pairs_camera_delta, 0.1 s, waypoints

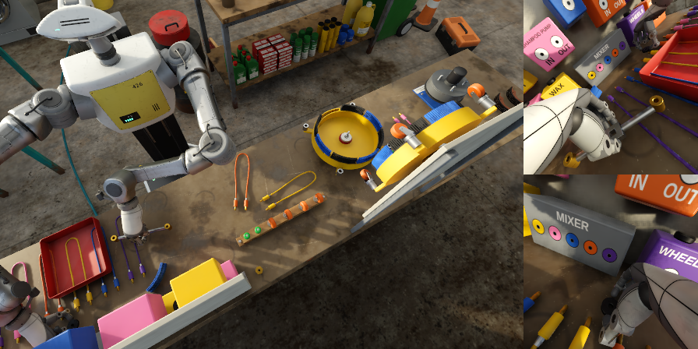R -646 517 880, 27 29 92, 49 78 -39, 23, tips 15 24 122, 17 78 124, 7 47 80, -11 43 72. L -457 222 974, 0 45 90, -21 -88 43, 23, tips 15 -30 134, 25 -68 136, 6 -69 135, -11 -45 61. Base. Camera 1024, 0 -44 -90

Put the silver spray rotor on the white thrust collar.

R: position x=+0 y=+0 z=-1 rotation rx=+0.2 ry=-0.1 rz=-0.1 grip=-1 thumb thumb_x=+0 thumb_y=+0 thumb_z=+0 index index_x=+0 index_y=+0 index_z=+0 middle middle_x=+0 middle_y=+0 middle_z=+1 ring ring_x=+0 ring_y=+0 ring_z=+0 | L: position x=+60 y=-40 z=-58 rotation rx=+0.4 ry=+0.4 rz=+0.7 grip=-14 thumb thumb_x=+1 thumb_y=-21 thumb_z=-6 index index_x=-2 index_y=+11 index_z=-3 middle middle_x=+0 middle_y=+9 middle_z=-3 ring ring_x=+0 ring_y=-2 ring_z=-1 | base forward=+0 left=+0 turn_left=+0.0
